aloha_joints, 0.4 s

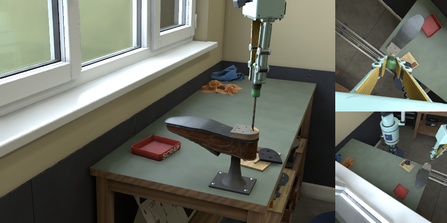R joints -47 37 91 0 53 -149, 590 600 1146, -1 0 -100, 27 -96 0, 31. Torso joints 213. Base. Camera 692 1876 1429, 12 -94 -31, -99 -13 2
[-0.818, 0.639, 1.588, 0.005, 0.921, -2.605, 0.17, 0.213, 0.000, 0.000, 0.000]

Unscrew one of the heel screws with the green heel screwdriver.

[-0.820, 0.636, 1.582, 0.000, 0.933, -2.808, 0.00, 0.213, 0.000, 0.000, 0.000]
